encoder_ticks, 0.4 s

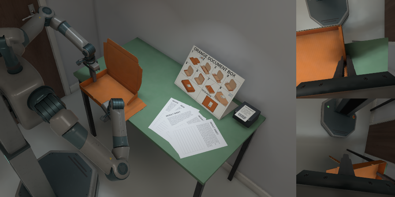R joints 14 49 -24 137 75 -93 60, 370 -198 847, -4 46 -89, 3 89 46, 0. L joints 94 32 -121 109 84 -61 77, 550 163 815, 0 0 -100, 0 100 0, 9. Torso joints 712. Base. Camera -207 -1146 2223, 48 48 -74, 72 -70 1
2212,2606,1772,3611,2902,992,2725,0,3119,2416,674,3283,3000,1348,2924,9,712,0,0,2048

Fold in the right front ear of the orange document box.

2169,2623,1801,3587,2769,1085,2603,0,3118,2415,673,3282,2998,1349,2925,0,712,0,0,2048
